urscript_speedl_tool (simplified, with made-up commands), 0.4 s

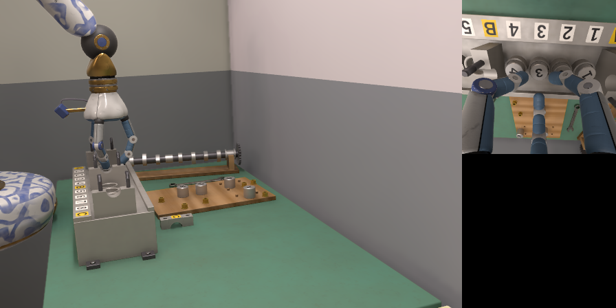R -276 230 1017, 0 100 -1, 15 1 99, 33, tips 0 -26 147, 21 12 147, -21 12 146. Base. Camera 353, -1 22 98, 100 4 0

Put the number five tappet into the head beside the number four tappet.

speedl(in_tool([-0.165, 0.101, 0.041, -0.02, 0.00, 0.10]), a=5)
rq_move(188)
set_thumb([0.000, 0.002, 0.000])
set_index([0.000, 0.000, 0.000])
set_middle([0.000, 0.000, 0.000])
set_base([0.000, 0.000, 0.000])
